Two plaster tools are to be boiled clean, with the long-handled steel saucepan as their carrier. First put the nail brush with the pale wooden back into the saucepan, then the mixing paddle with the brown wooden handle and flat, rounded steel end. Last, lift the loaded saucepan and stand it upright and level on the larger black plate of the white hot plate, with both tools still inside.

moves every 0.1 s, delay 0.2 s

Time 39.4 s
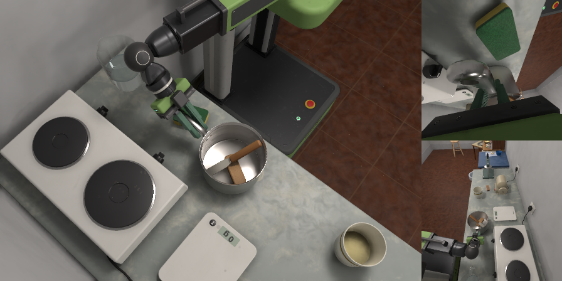C567 R489736357555570455563500578021e472689402

R501494499e501494500
R501486499e501486501
R500476500e500478502
R500467501e498473503
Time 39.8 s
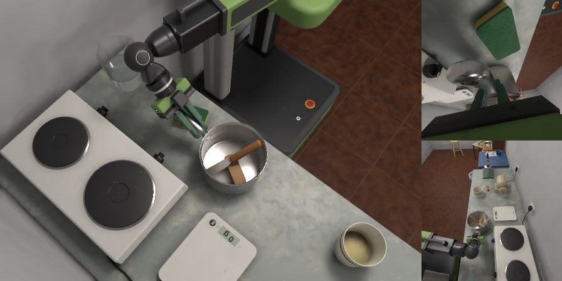C567 R489736357555571455563500578021e472689402

R501461500e496471505
R500459500e495471505
R500460500498500498500e496471504
R500462500e497471504
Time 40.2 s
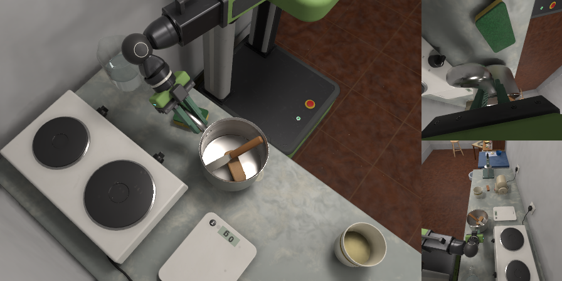C567 R489727357555571456563500577021e472681402

R500463500e497471503
R501464500e498471503
R501468500499500499500e500471502
R501475500e501476501
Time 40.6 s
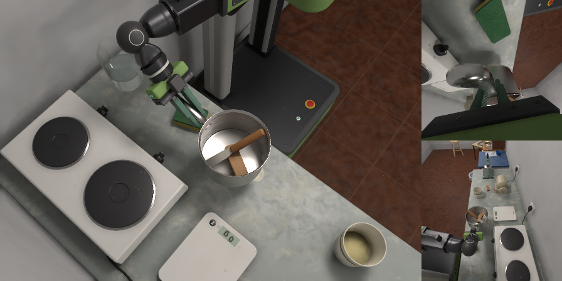C567 R489716357555570455563500578021e472671402

R500484500e501485500
Re500494501
hold
hold
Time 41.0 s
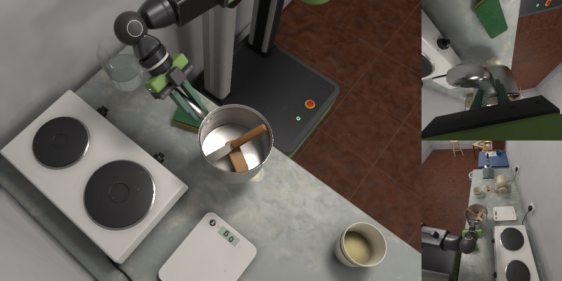C567 R489710357555571456563500578021e472662402

R494495499498503497500
R487495497498505497500
R477494494498508497500
R468494491498511497500
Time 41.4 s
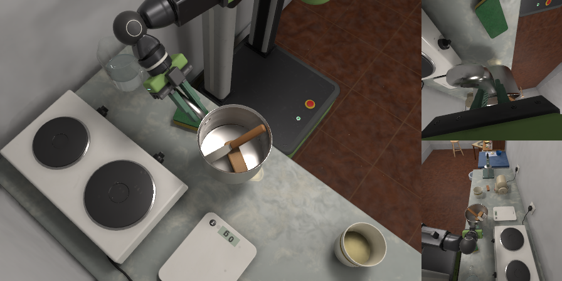C567 R488710357554571455564500577021e472662402

R458493488497514498500
R450494485497517498500
R446494484498518498500
R443494484498519498500
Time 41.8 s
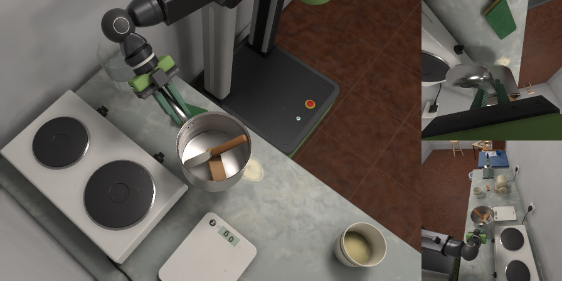C567 R476709354548570447574500567021e466663403

R442494484498519498500
R442494485498519498500
R442494485498519498500
R443494485498519498500
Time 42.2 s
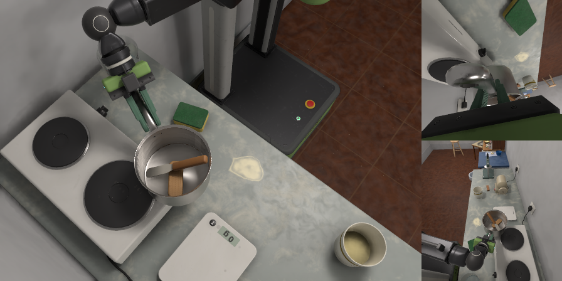C567 R457709348535569437587499548021e456663404

R449494486498517499500
R456495489498515499500
R466495492498511499500
R474495494497508499500
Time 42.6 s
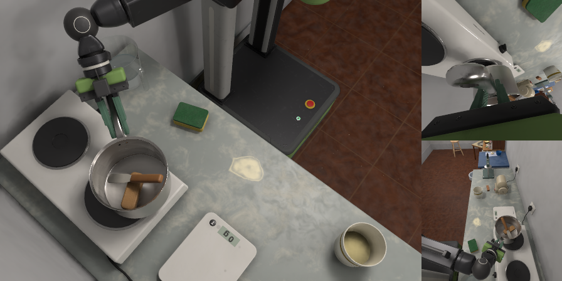C567 R438709343521569431596499528021e446663403

R485495496497505500500
hold
hold
hold
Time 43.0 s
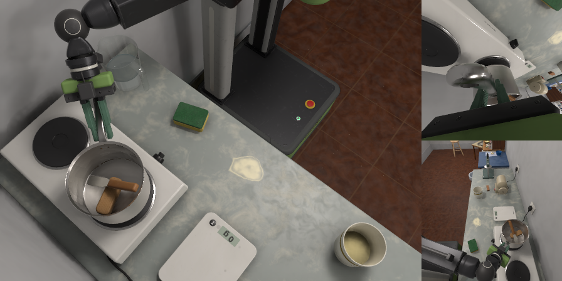C567 R430709341515569429598499519021e442662401

hold
R500494500497500500500
R500495500
R500499500
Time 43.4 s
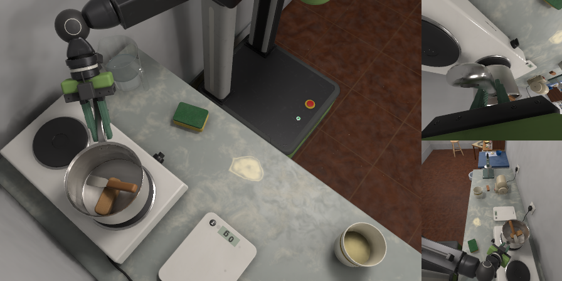C567 R430709341514569429598499519021e442663401

R501507501497500500500e501510502
R501513500e501516502
R501514500e501517502
R500509500e500511500
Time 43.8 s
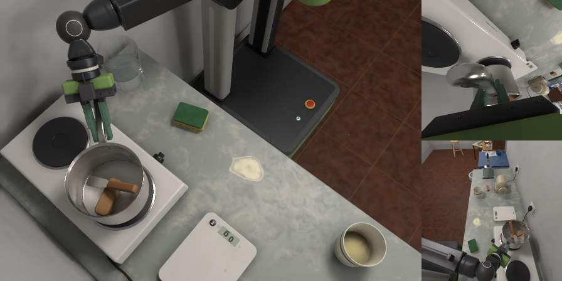C567 R429711341514569429598500519021e442664402

Re500504500
hold
hold
R500498500
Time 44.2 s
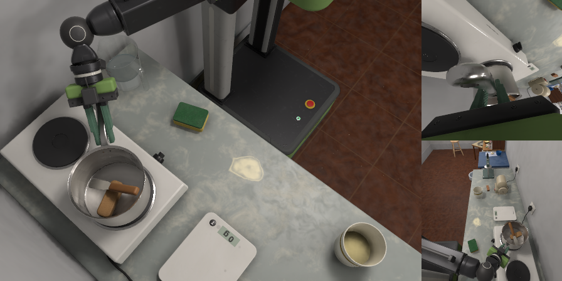C567 R430715341514569429598500519021e442669402

hold
hold
hold
R500498500498500500539
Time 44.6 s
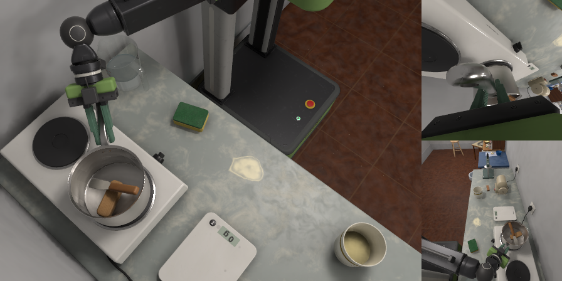C567 R429715341514568428598500519021e442669402

R501499499501500500500
hold
hold
hold
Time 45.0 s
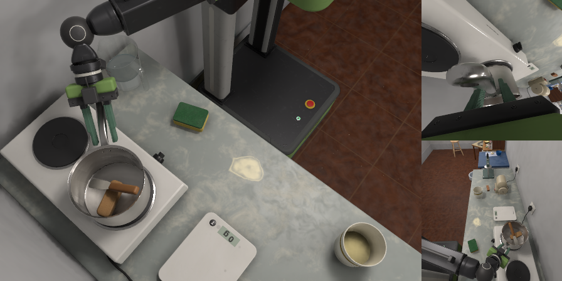C567 R430715342514568428598500519044e442670402

R500499500
hold
hold
hold
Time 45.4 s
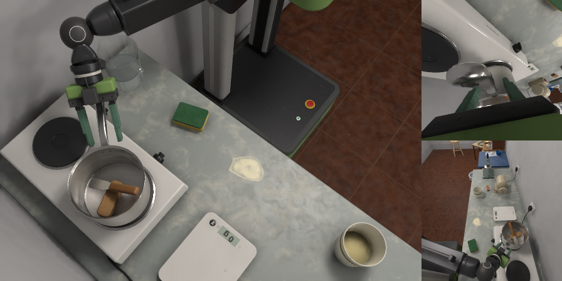C567 R430715341514569429598499519060e442669401

R500495500e500497501
R500488500e500490501
R500480500e500482501
R500472500e500476502
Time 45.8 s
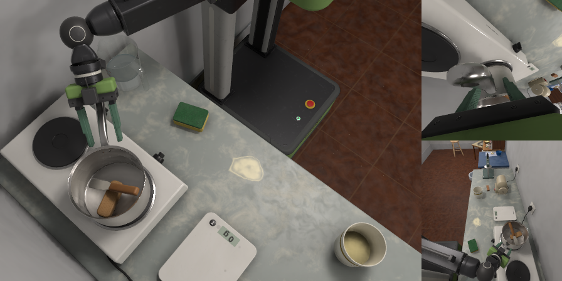C567 R430715341514569429598499519060e442669401

R500466499e500473503
R500464500e500471504
R500466500e500471502
R500467500e501471501
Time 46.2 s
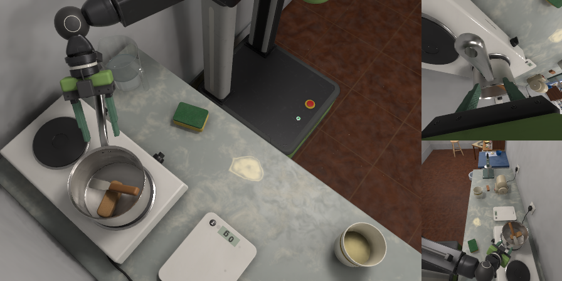C567 R429706341514568428598499519060e442661402

R500468499e501471501
R501468499e501471501
R501469500e501471500
R501469500e501471501
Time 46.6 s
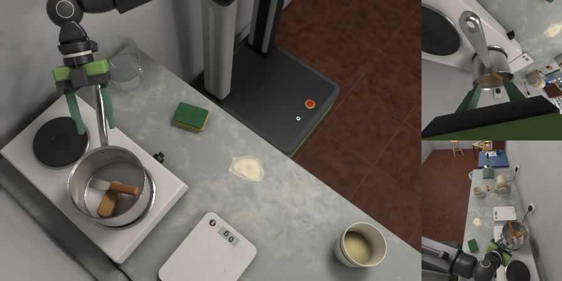C567 R429695341514567427598499519060e442651402

R500468500e500471501
R500470500e500471500
R500475500e501472498
R500483500e501480498
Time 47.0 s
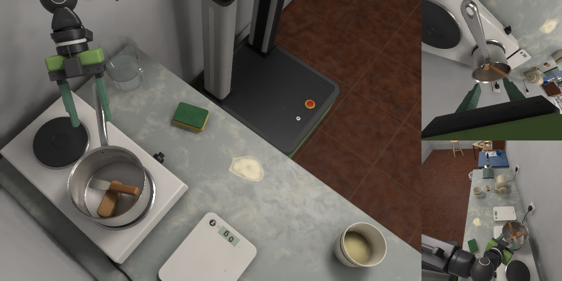C567 R430685341514567427598499519060e442641402

hold
hold
hold
hold
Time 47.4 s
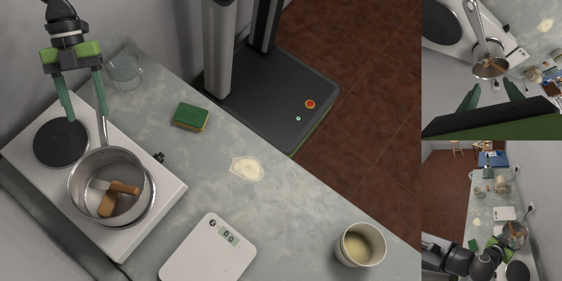C567 R429680341514569429598499519060e442634402

hold
hold
hold
hold
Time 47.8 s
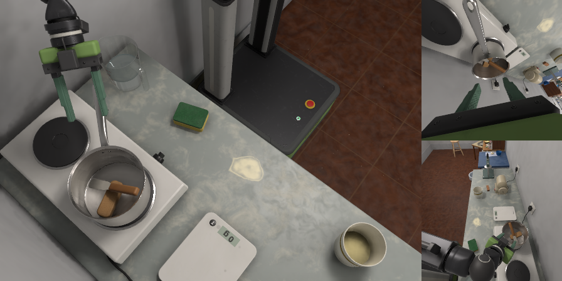C567 R429680341514569429598499519060e442634402

hold
hold
hold
hold
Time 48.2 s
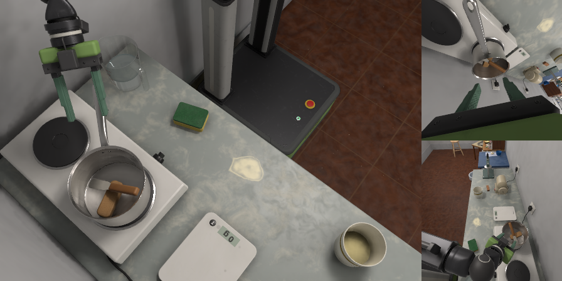C567 R429680341514569429598499519060e442634402

hold
hold
hold
hold
